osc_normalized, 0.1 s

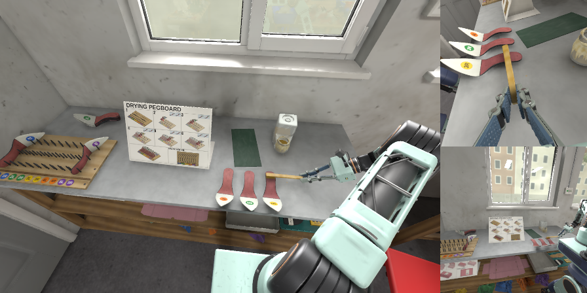R 469 -199 45, 1 78 -62, 100 -1 1, 13. Base. Head 6 49. Camera -2 143 757, 66 7 -75, 10 -99 0

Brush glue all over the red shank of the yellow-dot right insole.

[-0.063, 0.002, -0.010, -0.007, -0.076, -0.001, 0.87, 0.000, 0.000, 0.000, 0.000, 0.000]
